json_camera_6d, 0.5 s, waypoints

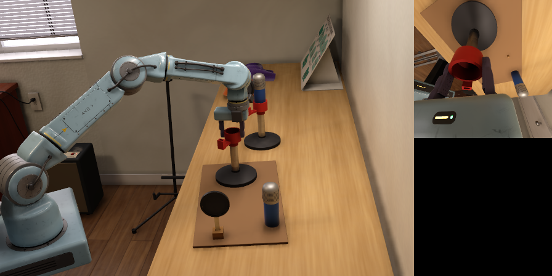R 108 -15 1581, 10 89 44, 97 1 -25, 53. Base. Camera 851, -10 -90 -43
{"arm": {"position": [0.108, -0.015, 1.581], "rotation": [0.225, -0.449, 0.865, 0.969, 0.011, -0.246], "gripper": 0.053}, "base": [0.000, 0.000, 0.000]}

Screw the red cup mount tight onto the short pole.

{"arm": {"position": [0.088, -0.003, 1.565], "rotation": [0.973, -0.180, 0.141, 0.204, 0.408, -0.890], "gripper": 0.040}, "base": [0.000, 0.000, 0.000]}
